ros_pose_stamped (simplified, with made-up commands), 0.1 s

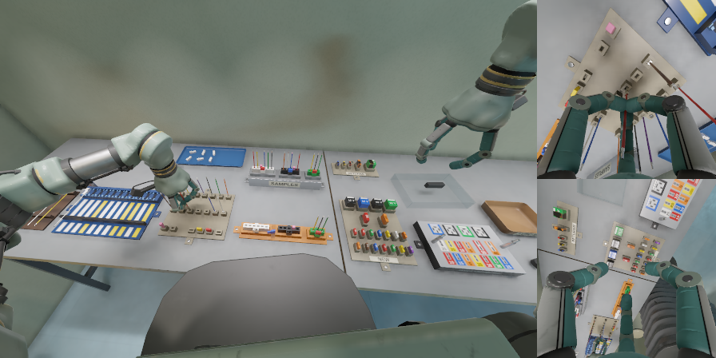R 395 -426 289, 0 0 -100, -93 36 0, 58, tips 0 -37 146, 32 19 147, -32 18 147. L 476 234 68, 0 0 -100, 53 85 0, 0, tips 0 6 132, 7 -3 132, -7 -3 132. Base. Camera 104 -8 571, 67 -6 -74, -9 -100 0
right_pose: {position: {x: 0.3951, y: -0.4264, z: 0.2887}, orientation: {x: 0.564, y: -0.826, z: 0.001, w: 0.002}}
right_gripper: {position: 0.0580}
right_thumb: {thumb_x: 0.0000, thumb_y: -0.0371, thumb_z: 0.1464}
right_index: {index_x: 0.0323, index_y: 0.0189, index_z: 0.1467}
right_middle: {middle_x: -0.0315, middle_y: 0.0184, middle_z: 0.1466}
left_pose: {position: {x: 0.4763, y: 0.2338, z: 0.0678}, orientation: {x: 0.273, y: 0.962, z: -0.001, w: 0.002}}
left_gripper: {position: 0.0000}
left_thumb: {thumb_x: 0.0000, thumb_y: 0.0056, thumb_z: 0.1315}
left_index: {index_x: 0.0065, index_y: -0.0031, index_z: 0.1321}
left_middle: {middle_x: -0.0068, middle_y: -0.0034, middle_z: 0.1321}
base: {forward: 0.0000, left: 0.0000, turn_left: 0.000}

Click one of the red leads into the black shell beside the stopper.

right_pose: {position: {x: 0.3950, y: -0.4266, z: 0.2887}, orientation: {x: 0.564, y: -0.826, z: 0.001, w: 0.002}}
right_thumb: {thumb_x: 0.0000, thumb_y: -0.0372, thumb_z: 0.1463}
right_index: {index_x: 0.0321, index_y: 0.0188, index_z: 0.1467}
right_middle: {middle_x: -0.0314, middle_y: 0.0178, middle_z: 0.1461}
left_pose: {position: {x: 0.4758, y: 0.2313, z: 0.1182}, orientation: {x: 0.273, y: 0.962, z: -0.001, w: 0.002}}
left_gripper: {position: 0.0206}
left_thumb: {thumb_x: 0.0000, thumb_y: -0.0131, thumb_z: 0.1134}
left_index: {index_x: -0.0185, index_y: 0.0100, index_z: 0.1032}
left_middle: {middle_x: 0.0185, middle_y: 0.0109, middle_z: 0.1018}
base: {forward: 0.0000, left: 0.0001, turn_left: 0.000}
